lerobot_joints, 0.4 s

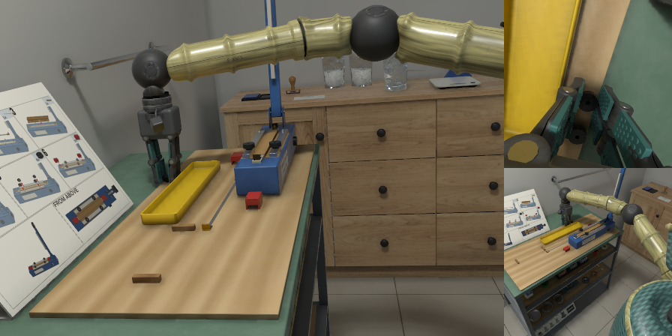R joints 105 10 64 45 117 84 -73, 1005 -68 30, 0 0 -100, 97 23 0, 21. Torso joints 423. Base. Camera 331 887 353, 42 -87 -28, -91 -41 -10
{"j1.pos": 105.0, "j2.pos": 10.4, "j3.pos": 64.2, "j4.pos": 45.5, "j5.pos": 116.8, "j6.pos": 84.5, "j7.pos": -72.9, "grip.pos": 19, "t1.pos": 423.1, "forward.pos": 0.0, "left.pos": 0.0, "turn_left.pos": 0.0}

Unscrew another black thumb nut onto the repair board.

{"j1.pos": 105.0, "j2.pos": 10.4, "j3.pos": 64.2, "j4.pos": 45.5, "j5.pos": 116.8, "j6.pos": 84.5, "j7.pos": -72.8, "grip.pos": 29, "t1.pos": 423.0, "forward.pos": 0.0, "left.pos": 0.0, "turn_left.pos": 0.0}
